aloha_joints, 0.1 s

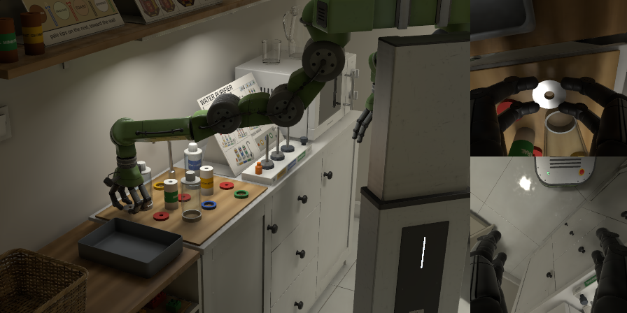R joints -13 -49 88 79 106 164 29, 366 -129 971, 0 0 -100, 0 100 0, 126, tips 18 -74 147, 18 74 147, -18 74 147, -18 -74 147. L joints 66 35 32 16 149 100 -61, 312 713 835, 0 0 -100, 81 59 0, 26, tips 19 22 130, 18 -21 131, -18 -19 130, -18 21 131. Torso joints 744. Base. Camera -1525 891 1749, 89 -25 -38, -27 -96 -1
[1.149, 0.609, 0.565, 0.280, 2.604, 1.751, -1.062, 0.21, 0.019, 0.022, 0.130, 0.018, -0.021, 0.131, -0.018, -0.019, 0.130, -0.018, 0.021, 0.131, -0.228, -0.857, 1.534, 1.384, 1.844, 2.865, 0.500, 1.00, 0.018, -0.074, 0.147, 0.018, 0.074, 0.147, -0.018, 0.074, 0.147, -0.018, -0.074, 0.147, 0.744, 0.000, 0.000, 0.000]

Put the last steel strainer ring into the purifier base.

[1.163, 0.482, 0.755, 0.308, 2.545, 1.876, -1.088, 0.09, 0.019, 0.018, 0.128, 0.018, -0.011, 0.127, -0.018, -0.012, 0.127, -0.018, 0.011, 0.126, -0.227, -0.858, 1.534, 1.386, 1.844, 2.864, 0.500, 1.00, 0.018, -0.074, 0.147, 0.018, 0.074, 0.147, -0.018, 0.074, 0.147, -0.018, -0.074, 0.147, 0.744, 0.000, 0.000, 0.000]
